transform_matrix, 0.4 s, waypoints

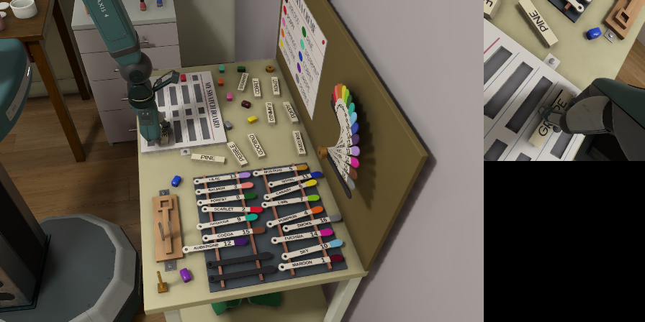R 435 75 820, 3 60 -80, -4 -80 -60, 0, tips 50 49 117, 20 42 119, 5 40 64. Base. Camera 556 -781 1633, 9 66 -75, 99 -12 2
matrix: 0.999 -0.038 0.033 0.435 -0.051 -0.797 0.601 0.075 0.004 -0.602 -0.798 0.820; gripper: 0.000; thumb: 0.050 0.049 0.117; index: 0.020 0.042 0.119; middle: 0.005 0.040 0.064
base: 0.000 0.000 0.000

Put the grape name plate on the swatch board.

matrix: 0.999 -0.039 0.031 0.436 -0.050 -0.798 0.601 0.075 0.002 -0.602 -0.799 0.819; thumb: 0.042 0.050 0.118; index: 0.020 0.043 0.119
